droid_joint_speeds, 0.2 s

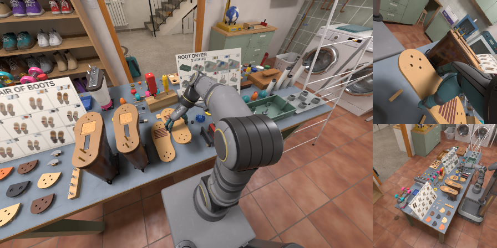R joints 6 -3 -7 112 34 86 -116, 354 31 111, 0 0 -100, -11 99 0, 73, tips 13 -2 105, 17 83 105, 4 83 105. Torso joints 385. Base. Head -22 50. Camera 11 130 553, 60 -24 -77, -37 -93 0

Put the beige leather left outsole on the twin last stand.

[-0.20, -0.18, 0.23, -0.48, 0.05, 0.26, 0.70, 0.28, 0.000, 0.000, 0.000, 0.000, 0.000, 0.000, 0.000, 0.000, 0.000, 0.000, 0.000, 0.000, 0.00, 0.00, 0.00]
